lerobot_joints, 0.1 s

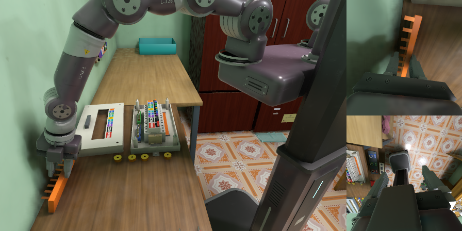R joints -8 14 0 120 0 47 7, 387 -143 371, 0 0 -100, 0 -100 0, 94. L joints 83 70 13 66 12 17 66, 140 720 59, 9 23 -97, -33 -91 -25, 30. Torso joints 829. Base. Camera -372 630 502, 75 -40 -52, -46 -89 2
{"right_j1.pos": -7.5, "right_j2.pos": 13.7, "right_j3.pos": -0.4, "right_j4.pos": 119.6, "right_j5.pos": 0.1, "right_j6.pos": 47.2, "right_j7.pos": 7.5, "right_grip.pos": 100, "left_j1.pos": 82.9, "left_j2.pos": 70.0, "left_j3.pos": 12.8, "left_j4.pos": 66.2, "left_j5.pos": 11.6, "left_j6.pos": 17.1, "left_j7.pos": 66.3, "left_grip.pos": 32, "t1.pos": 828.7, "forward.pos": 0.0, "left.pos": 0.0, "turn_left.pos": 0.0}

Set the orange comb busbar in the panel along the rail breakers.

{"right_j1.pos": -7.4, "right_j2.pos": 13.7, "right_j3.pos": -0.4, "right_j4.pos": 119.6, "right_j5.pos": 0.1, "right_j6.pos": 47.1, "right_j7.pos": 7.3, "right_grip.pos": 100, "left_j1.pos": 81.8, "left_j2.pos": 66.9, "left_j3.pos": 10.6, "left_j4.pos": 68.2, "left_j5.pos": 3.7, "left_j6.pos": 25.6, "left_j7.pos": 74.8, "left_grip.pos": 0, "t1.pos": 828.9, "forward.pos": 0.0, "left.pos": 0.0, "turn_left.pos": 0.0}
